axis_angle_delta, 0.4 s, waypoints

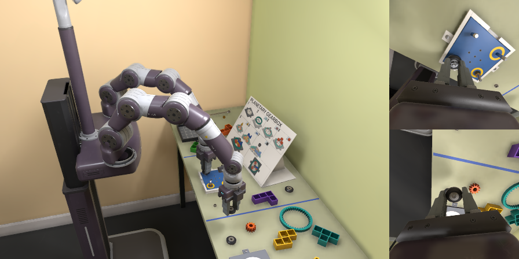R 452 -405 119, -1 1 -100, 93 36 0, 38. L 444 -64 56, 0 1 -100, 38 -93 -1, 21. Base. Camera 122 -1259 1040, 19 83 -52, 97 -23 -2

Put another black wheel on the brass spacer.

right position: -0.1 5.7 0.1; rotation: -0.02 0.00 1.00 15.7; gripper: 3.6
left position: 0.0 0.1 1.7; rotation: -0.89 0.27 -0.36 0.4; gripper: 2.7
base: 0.0 0.0 0.0
